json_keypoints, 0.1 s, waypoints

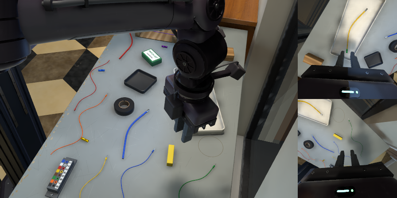R 508 -138 202, -5 2 -100, 68 -73 -5, 19. L 480 222 107, 0 0 -100, -79 -61 0, 19. Base. Camera 545 -538 699, -19 67 -71, 96 27 0
{"right": {"points": [513.7, -141.0, 321.4, 494.9, -123.7, 202.6, 521.5, -152.2, 200.6]}, "left": {"points": [480.5, 222.0, 227.1, 464.9, 210.4, 107.1, 495.8, 234.0, 107.1]}, "base": [0.0, 0.0, 0.000]}

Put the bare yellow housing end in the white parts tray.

{"done": true}
